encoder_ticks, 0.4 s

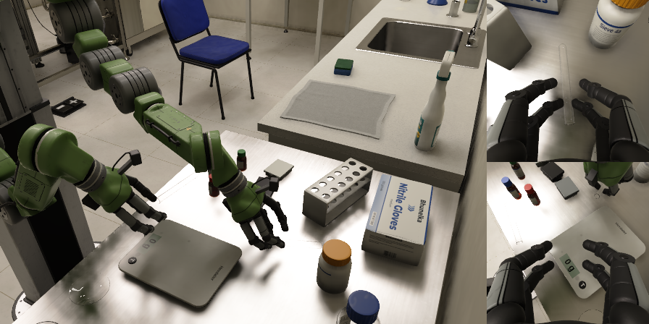R joints 8 12 33 96 112 -165 125, 557 -131 105, 31 49 -82, 83 -55 -1, 46, tips 18 -31 147, 18 31 147, -18 32 146, -18 -31 146. L joints -22 53 23 16 -1 -77 153, 789 -2 25, 55 14 -82, 25 -97 0, 33, tips 18 25 146, 18 -24 146, -18 -13 146, -18 14 146. Torso joints 672. Camera 1051 -605 695, -40 71 -58, 88 48 -2
2136,2181,2421,3140,3321,169,3474,46,18,-31,147,18,31,147,-18,32,146,-18,-31,146,1793,2656,2314,2228,2040,1176,3793,33,18,25,146,18,-24,146,-18,-13,146,-18,14,146,672

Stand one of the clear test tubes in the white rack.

2137,2181,2422,3140,3321,169,3475,46,18,-31,147,18,31,147,-18,32,146,-18,-31,146,1793,2648,2348,2228,2055,1145,3793,33,18,25,146,18,-24,146,-17,3,139,-19,-2,140,672
